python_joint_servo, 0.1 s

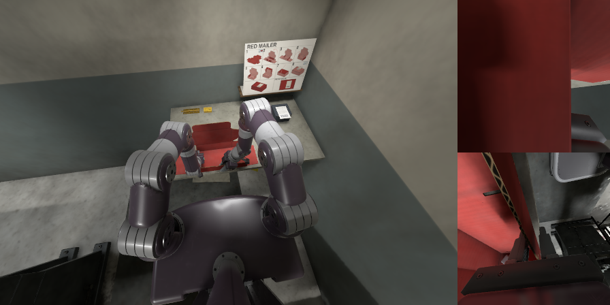R joints -9 54 30 95 -81 -29 0, 394 -28 36, 2 49 -87, -100 0 -2, 25. L joints -14 56 42 88 13 -57 2, 512 117 36, 77 0 -63, 1 100 0, 6. Torso joints 795. Base. Camera 9 -10 858, 50 -7 -86, -14 -99 0
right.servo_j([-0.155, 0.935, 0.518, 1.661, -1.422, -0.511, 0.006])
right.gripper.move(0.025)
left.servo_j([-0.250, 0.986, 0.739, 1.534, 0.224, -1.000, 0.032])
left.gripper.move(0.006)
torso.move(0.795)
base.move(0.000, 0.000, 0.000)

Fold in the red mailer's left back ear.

right.servo_j([-0.150, 0.933, 0.507, 1.670, -1.444, -0.511, 0.025])
right.gripper.move(0.049)
left.servo_j([-0.257, 1.016, 0.755, 1.510, 0.228, -1.065, 0.038])
left.gripper.move(0.000)
